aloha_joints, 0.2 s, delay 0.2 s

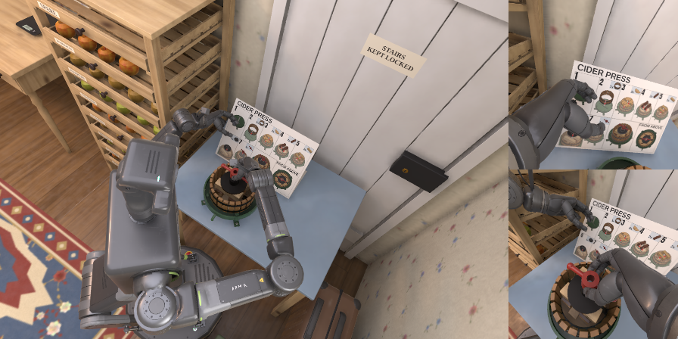R joints 87 -2 -89 91 86 -47 41, 303 253 225, -42 21 -88, 47 88 -1, 28, tips 15 25 124, 25 68 125, 6 68 125, -10 43 56, -22 42 51. L joints -23 21 56 138 46 -67 64, 322 474 228, 74 -34 -58, -43 -90 -3, 52, tips 15 -13 124, 24 -81 126, 6 -80 125, -10 -40 66, -21 -39 59. Torso joints 297. Base. Camera 124 -355 1225, 21 51 -83, 97 -19 13
[-0.400, 0.369, 0.975, 2.410, 0.800, -1.168, 1.119, 0.55, 0.015, -0.013, 0.124, 0.024, -0.081, 0.126, 0.006, -0.080, 0.125, -0.010, -0.040, 0.066, -0.021, -0.039, 0.059, 1.516, -0.036, -1.555, 1.596, 1.496, -0.813, 0.708, 0.29, 0.015, 0.025, 0.124, 0.025, 0.068, 0.125, 0.006, 0.068, 0.125, -0.010, 0.043, 0.056, -0.022, 0.042, 0.051, 0.297, 0.000, 0.000, 0.000]

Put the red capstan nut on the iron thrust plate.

[-0.400, 0.370, 0.976, 2.409, 0.801, -1.168, 1.119, 0.55, 0.015, -0.013, 0.124, 0.024, -0.081, 0.126, 0.006, -0.081, 0.125, -0.010, -0.040, 0.066, -0.021, -0.040, 0.059, 1.454, -0.073, -1.542, 1.861, 0.797, -1.184, 1.731, 0.14, 0.019, 0.056, 0.112, 0.022, 0.050, 0.119, 0.006, 0.053, 0.120, -0.010, 0.043, 0.056, -0.022, 0.042, 0.051, 0.297, 0.000, 0.000, 0.000]
